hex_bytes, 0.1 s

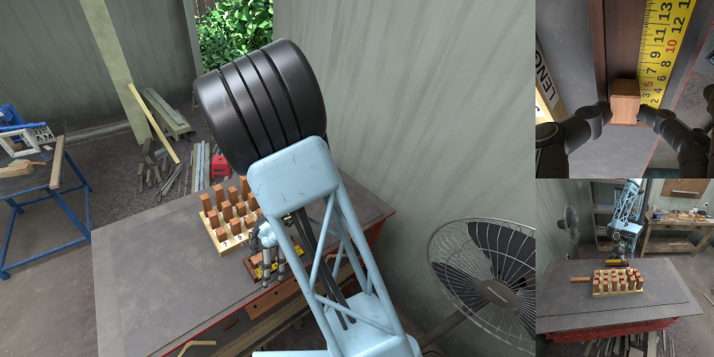R -33 757 456, -29 94 -18, 53 0 -85, 25, tips 0 -26 175, 30 98 176, 0 23 177, -30 95 176. Base. Camera 823, 0 65 76, 100 0 0

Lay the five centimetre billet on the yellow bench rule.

7D87E48138097FE81EEEC8007AA82F800800800800878857800800800800800800
